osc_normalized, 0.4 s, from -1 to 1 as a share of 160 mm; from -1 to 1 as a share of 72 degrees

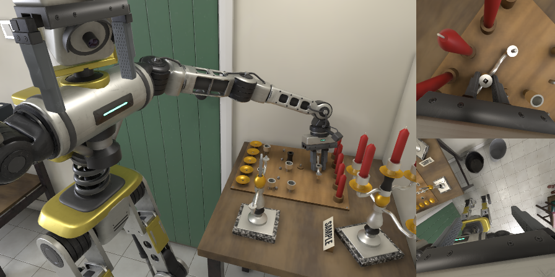R 286 -187 532, 0 0 -100, 0 -100 0, 110. L 510 521 17, 14 -20 -97, -83 -56 0, 26. Base. Camera 571 -433 648, -41 77 -50, 89 45 -3

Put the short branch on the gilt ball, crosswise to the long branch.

[0.000, 0.000, 0.000, 0.000, 0.000, 0.000, -1.00, -0.039, -0.139, 0.313, 0.001, 0.000, -0.087, 0.63, 0.000, 0.000, 0.000]
